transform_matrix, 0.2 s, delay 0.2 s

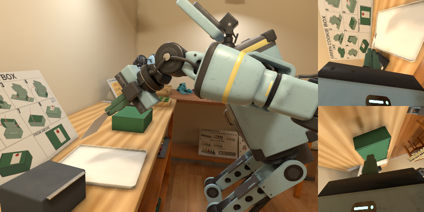R 569 -134 145, -11 61 -78, -99 0 14, 0. L 482 493 193, 75 -12 -65, -64 11 -76, 0. Base. Camera 287 994 326, 13 -97 -22, -99 -15 5
right matrix: -0.088 -0.990 -0.110 0.569 -0.792 0.002 0.610 -0.134 -0.604 0.141 -0.784 0.145; gripper: 0.000
left matrix: -0.159 -0.637 0.755 0.482 -0.987 0.106 -0.119 0.493 -0.004 -0.764 -0.645 0.193; gripper: 0.000
base: 0.000 0.000 0.000

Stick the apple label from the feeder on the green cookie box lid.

right matrix: -0.088 -0.990 -0.111 0.569 -0.792 0.002 0.610 -0.134 -0.604 0.142 -0.784 0.145
left matrix: -0.126 -0.643 0.756 0.493 -0.992 0.080 -0.098 0.391 0.003 -0.762 -0.647 0.190
